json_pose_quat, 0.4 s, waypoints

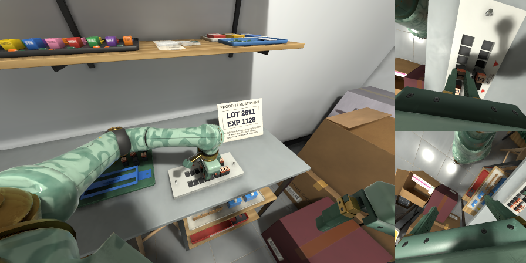R 328 -199 1057, -1 0 -100, 0 100 0, 110. L 449 134 858, 0 0 -100, 70 71 0, 17. Base. Head 26 40. Camera 159 37 1343, 69 33 -64, 43 -90 0
{"right": {"position": [0.328, -0.199, 1.057], "rotation": [0.003, 0.000, -1.000, 0.001], "gripper": 0.110}, "left": {"position": [0.449, 0.134, 0.858], "rotation": [0.001, 0.378, 0.926, -0.002], "gripper": 0.017}, "base": [0.000, 0.000, 0.000], "head": [0.449, 0.700]}

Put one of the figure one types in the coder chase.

{"left": {"position": [0.448, 0.133, 0.855], "rotation": [0.002, 0.378, 0.926, -0.002], "gripper": 0.000}, "head": [0.448, 0.700]}
